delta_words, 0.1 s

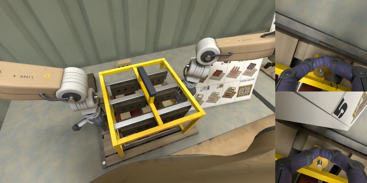R 225 545 342, -3 100 0, 65 2 -76, 0, tips 0 -8 141, 0 3 139. L -165 545 198, 2 100 -1, -69 2 72, 0, tips 0 9 141, 0 2 138. Base. Camera 612, 0 80 60, 100 0 0

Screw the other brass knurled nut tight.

R left 3 up 2 near 3 tipleft 1t500508497i500489495 L right 5 up 1 away 2 cw 1 tipright 1t500487494i500515493 B500500500
